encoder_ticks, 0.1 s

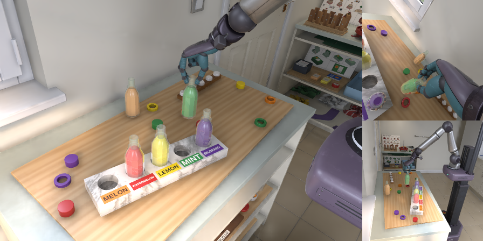R joints -9 29 -16 108 -110 -23 94, 571 27 1058, 1 0 -100, 93 36 1, 16, tips 15 31 124, 24 61 126, 6 62 125, -10 42 56, -22 41 51. Torso joints 792. Base. Camera 86 649 1491, 51 -62 -60, -73 -68 7
1946,2376,1864,3275,802,1781,3121,16,15,31,124,24,61,126,6,62,125,-10,42,56,-22,41,51,792,0,0,2048

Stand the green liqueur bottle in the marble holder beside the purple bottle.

1895,2332,1902,3321,778,1802,3127,1,16,52,117,22,49,122,5,52,121,-10,42,57,-21,41,51,792,0,0,2048
